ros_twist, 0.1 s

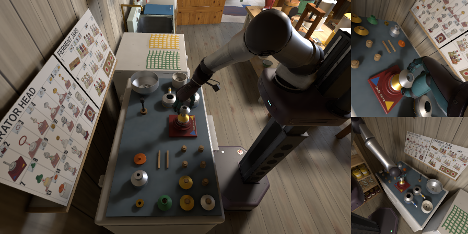R 486 -8 154, 2 1 -100, 88 48 2, 55, tips 15 11 125, 23 81 126, 7 81 125, -10 40 64, -21 39 58. Base. Camera 562 585 801, -4 -64 -77, -100 1 4

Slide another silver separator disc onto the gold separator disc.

twist: {linear: {x: -0.001, y: -0.002, z: -0.060}, angular: {x: -0.09, y: 0.03, z: 0.00}}
gripper: {position: 0.053}
thumb: {thumb_x: 0.000, thumb_y: 0.000, thumb_z: 0.000}
index: {index_x: 0.000, index_y: 0.000, index_z: 0.000}
middle: {middle_x: 0.000, middle_y: 0.000, middle_z: 0.000}
ring: {ring_x: 0.000, ring_y: 0.000, ring_z: 0.000}
little: {little_x: 0.000, little_y: 0.000, little_z: 0.000}
cmd_vel: {linear: {x: 0.000, y: 0.000}, angular: {z: 0.00}}
